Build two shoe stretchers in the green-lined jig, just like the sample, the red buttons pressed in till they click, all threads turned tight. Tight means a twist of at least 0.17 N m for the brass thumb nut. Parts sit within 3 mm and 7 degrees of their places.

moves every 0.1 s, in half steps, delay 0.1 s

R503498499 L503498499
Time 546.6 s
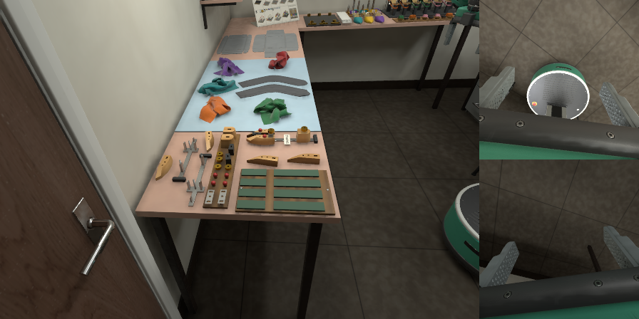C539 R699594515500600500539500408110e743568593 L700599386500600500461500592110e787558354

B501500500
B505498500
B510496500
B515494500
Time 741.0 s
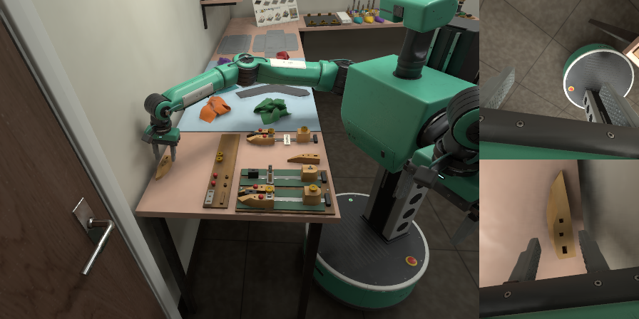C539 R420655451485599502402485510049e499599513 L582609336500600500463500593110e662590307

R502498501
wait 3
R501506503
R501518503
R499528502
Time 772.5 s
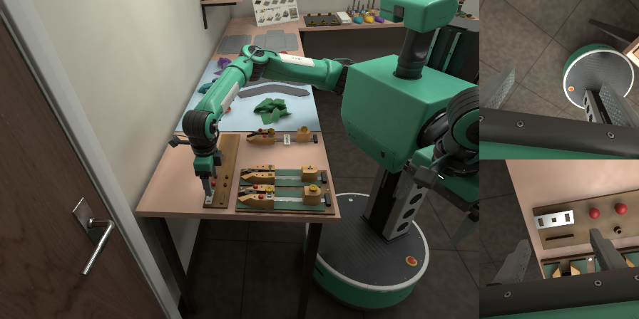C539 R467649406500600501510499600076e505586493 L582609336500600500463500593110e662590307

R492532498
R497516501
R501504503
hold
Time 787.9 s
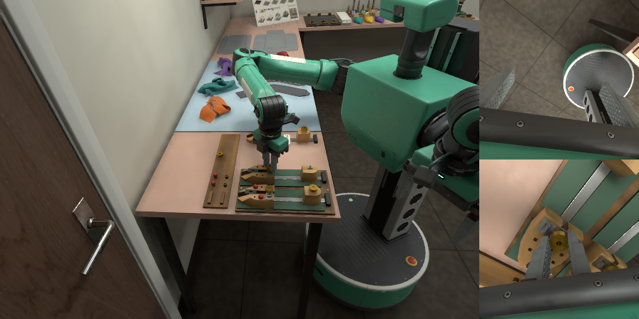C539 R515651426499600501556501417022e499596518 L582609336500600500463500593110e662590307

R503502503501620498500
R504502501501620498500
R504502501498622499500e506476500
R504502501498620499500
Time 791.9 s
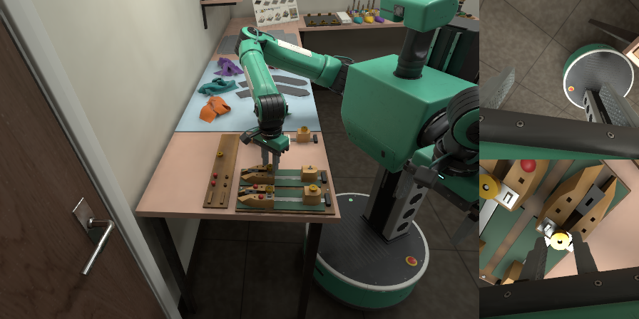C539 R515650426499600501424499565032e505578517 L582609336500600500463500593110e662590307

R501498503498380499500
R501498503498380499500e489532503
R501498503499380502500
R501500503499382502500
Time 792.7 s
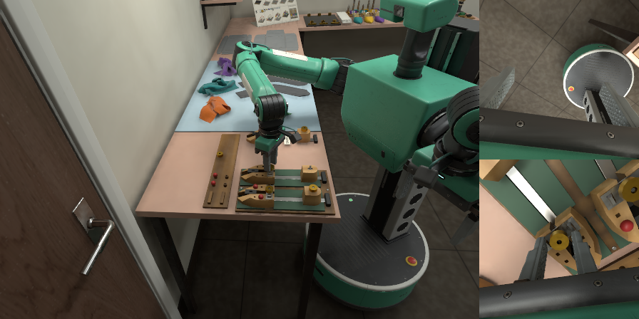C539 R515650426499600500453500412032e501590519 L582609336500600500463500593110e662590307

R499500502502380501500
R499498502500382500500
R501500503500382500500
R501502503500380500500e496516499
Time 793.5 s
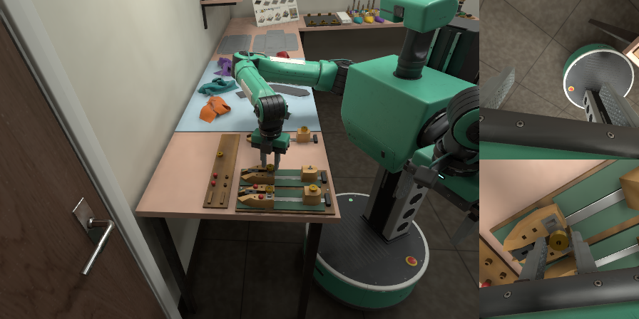C539 R515651426499600500594501465028e499599518 L582609336500600500463500593110e662590307

R501500503500484500500
R501500503500498500500
R501500503500506500500
R501500503500532500500
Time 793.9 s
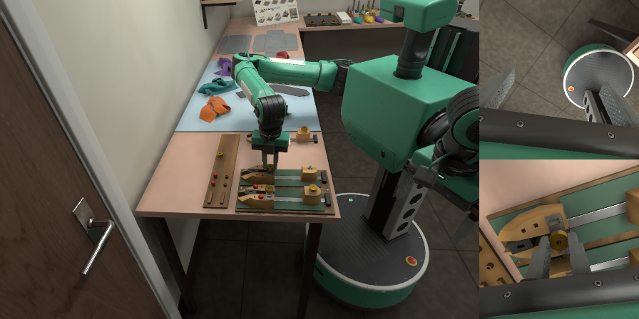C539 R515651426499600501597501477022e499600518 L582609336500600500463500593110e662590307

R501502503500562500500
R501504503500590500500e503486499
R501504503500610500500
R501504503500618500500
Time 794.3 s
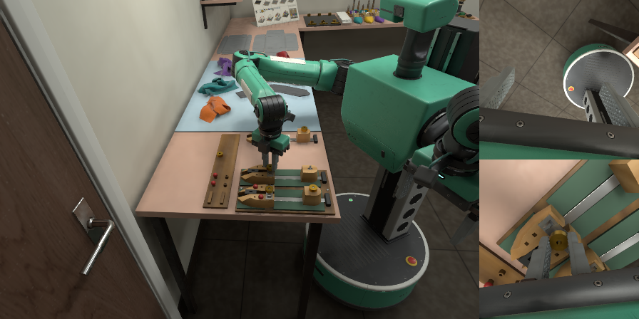C539 R515651426499600501573501431022e499598518 L582609336500600500463500593110e662590307

R501504503498620499500e504482499
R501504503498620499500
R502504501498620499500
R502504501500620500500e504480499
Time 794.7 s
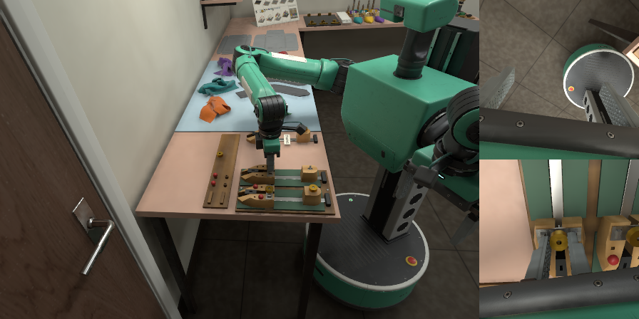C539 R515651426499600501492501400022e500593518 L582609336500600500463500593110e662590307

R502504501498620499500
R502504501498620499500
R502504501498620499500e507478498
R502504501498620499500
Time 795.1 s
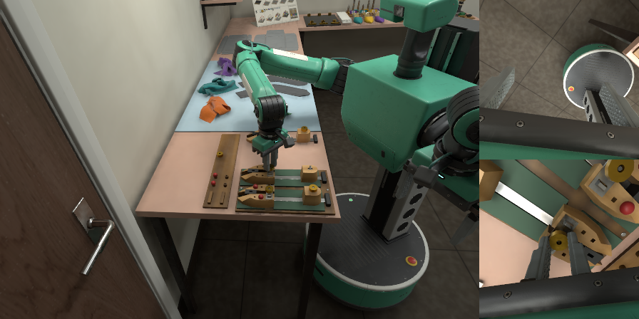C539 R515651426499600501417500445022e501589518 L582609336500600500463500593110e662590307

R502504501500620500500
R502504501500620500500
R502504501500620500500e510472495
R502504501500620500500
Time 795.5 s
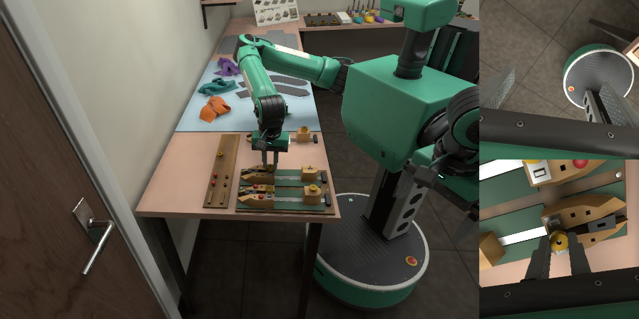C539 R515651426499600501405499530022e503584518 L582609336500600500463500593110e662590307

R502504501500620500500
R502504501500620500500e513470493
R502504501500620500500
R502504501500620500500
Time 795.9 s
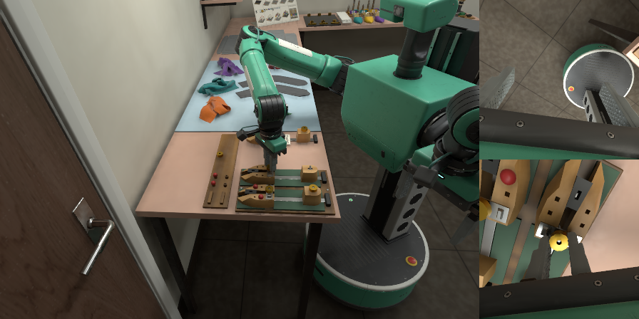C539 R515651426499600501464499593022e506577517 L582609336500600500463500593110e662590307

R502504501500620500500
R502504501500620500500e519462487
R501504503500616500500
R501504503500602500500
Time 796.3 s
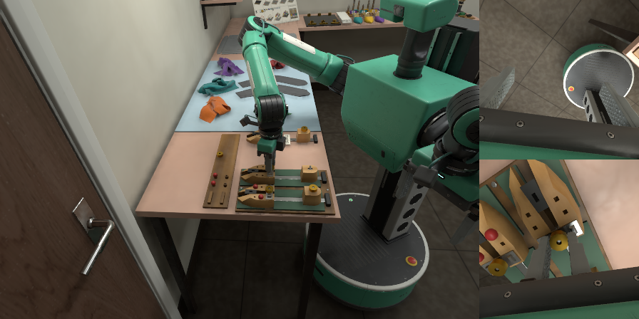C539 R515651426499600501550500586022e509569515 L582609336500600500463500593110e662590307

R501504503500580500500
R501504503500546500500
hold
hold
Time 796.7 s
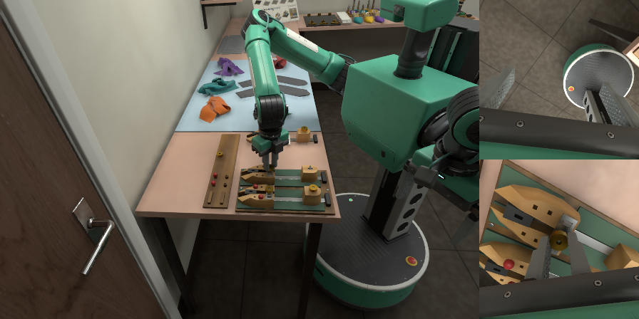C539 R514651426499600501585501553022e513564514 L582609336500600500463500593110e662590307

hold
R501504503500500500510
hold
hold
hold
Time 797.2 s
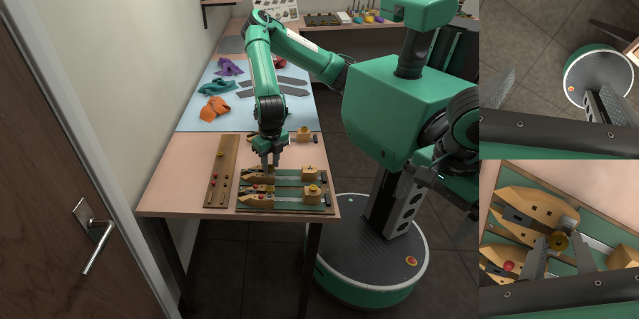C539 R514651426499600501585500552032e513564514 L582609336500600500463500593110e662590307

R501494503500482500500
R501488503500454500500
R501488503500424500500
R501494503500398500500
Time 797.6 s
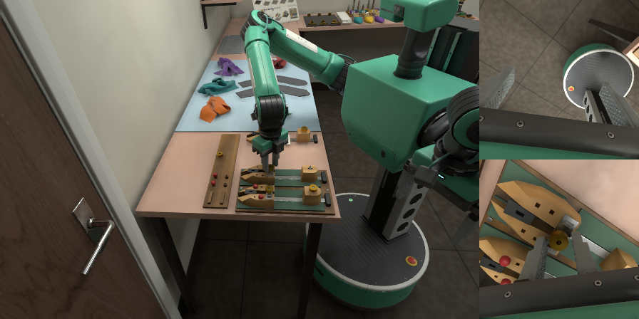C539 R515650426499600501576500565032e512565514 L582609336500600500463500593110e662590307

R499498502498386499500e481536507
R499500502498382499500
R501500503499380502500
R501500503499380502500
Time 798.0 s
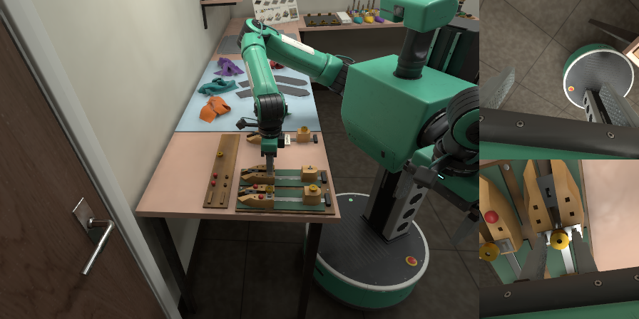C539 R514650426499600501504499600032e508573517 L582609336500600500463500593110e662590307

R501498503500382500500e487530502
R501498503500382500500
R501498503500382500500
R501500503500382500500
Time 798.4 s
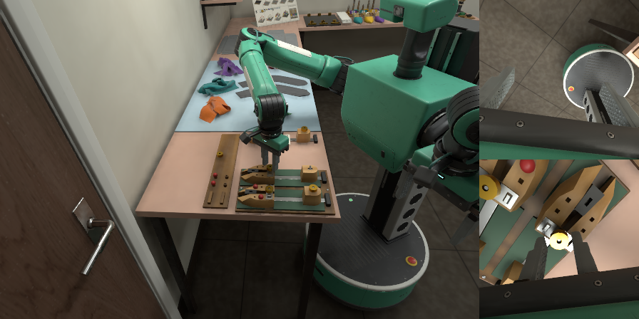C539 R515650426499600501424499565032e505579518 L582609336500600500463500593110e662590307

R501500503500380500500e489528501
R501500503500380500500
R501498503500380500500
R501500503500382500500e492526500
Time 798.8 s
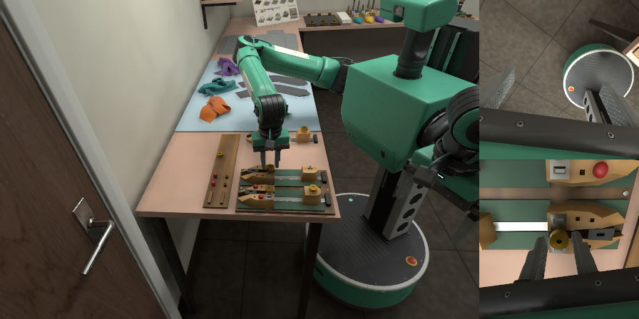C539 R515650426499600501402499481032e502586518 L582609336500600500463500593110e662590307

R501500503500382500500
R501498503500380500500
R501498503500380500500e494522498
R501500503500380500500
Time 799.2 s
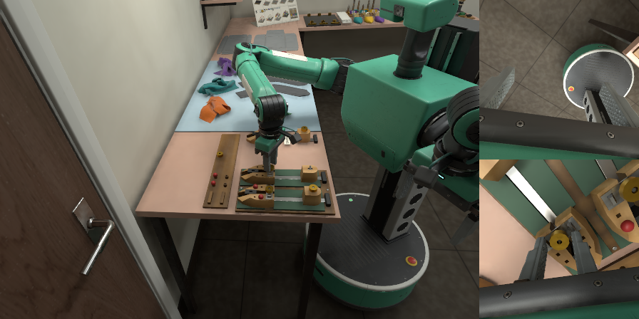C539 R515650426499600501453500412032e501592518 L582609336500600500463500593110e662590307

R501498503500382500500
R501500503500380500500
R501502503500380500500e497518497
R501502503500382500500
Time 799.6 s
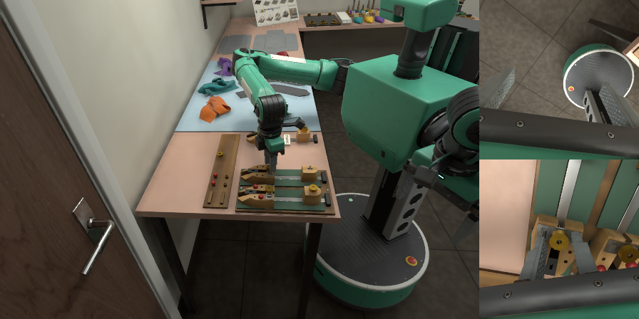C539 R515650426499600501541501409032e499597518 L582609336500600500463500593110e662590307

R502500501499392502500
R499500502499410502500
R501500503502438501468
R501500503500472500500
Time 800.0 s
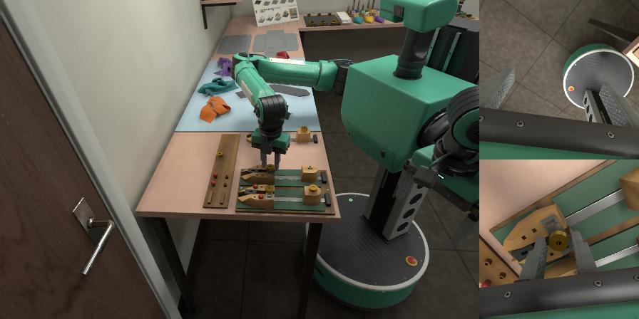C539 R515651426499600500594501465032e499600518 L582609336500600500463500593110e662590307

hold
R501500503500500500500
R501500503500518500500
R501502503500546500500e502488501
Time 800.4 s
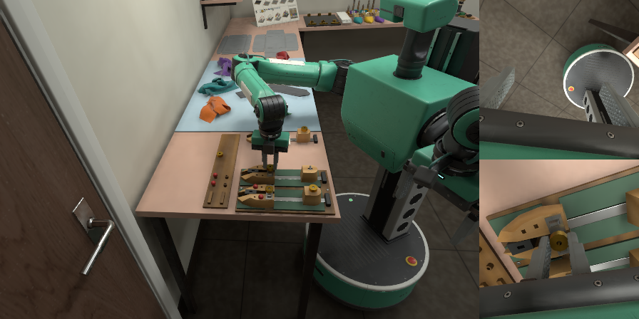C539 R515651426499600501597501477022e499601518 L582609336500600500463500593110e662590307

R501502503500576500500
R501504503500602500500
R501504503500616500500
R501504503498620499500e503486497
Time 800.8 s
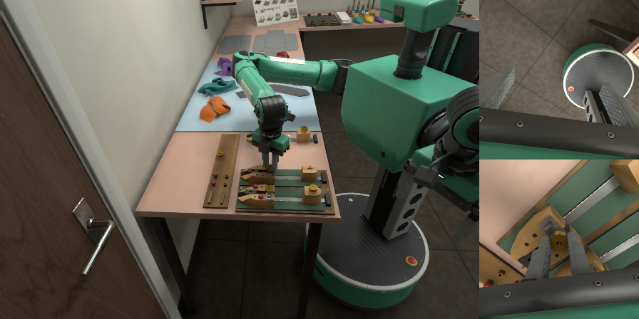C539 R515651426499600501573501431022e499598518 L582609336500600500463500593110e662590307

R501504503498620499500
R501504503498622499500e504482499
R501504503498622499500
R501504503500620500500
